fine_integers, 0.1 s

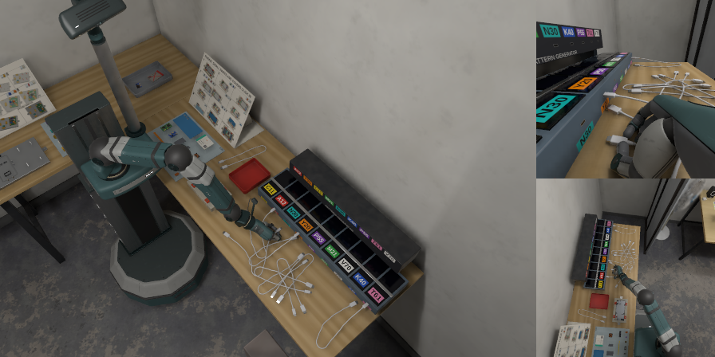R 615 420 -3, 9 67 -73, 99 -14 0, 1, tips 18 35 106, 18 59 107, 6 43 70. Base. Camera 1323 -140 1703, -46 34 -82, 63 78 -3
61507,42038,-256,-19221,-16700,-7562,106,1811,3501,10607,1830,5875,10732,632,4339,7029,0,0,0

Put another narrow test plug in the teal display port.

61512,42055,326,-19229,-16688,-7563,0,1788,4247,10172,1930,5175,10432,632,4339,6729,-1,0,3
